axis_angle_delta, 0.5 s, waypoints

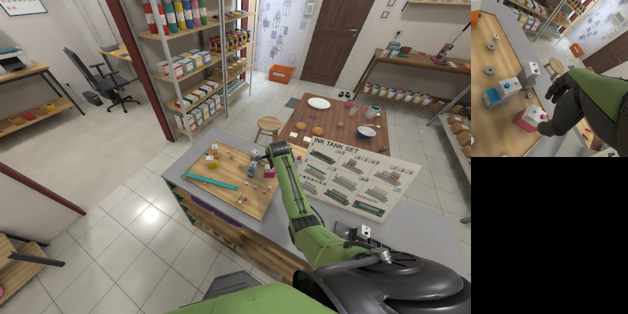R 596 -302 136, -3 -15 -99, 98 -21 0, 47, tips 15 16 124, 24 77 125, 6 78 125, -10 40 67. Base. Camera 127 -18 759, 65 -14 -75, -21 -98 0

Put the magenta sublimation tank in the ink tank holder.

position: 0.2 -0.5 -4.9; rotation: 0.43 0.01 0.90 0.2; gripper: 4.7; thumb: 0.0 0.0 0.0; index: 0.0 0.0 0.0; middle: 0.0 0.0 0.0; ring: 0.0 0.0 0.0
base: 0.0 0.0 0.0
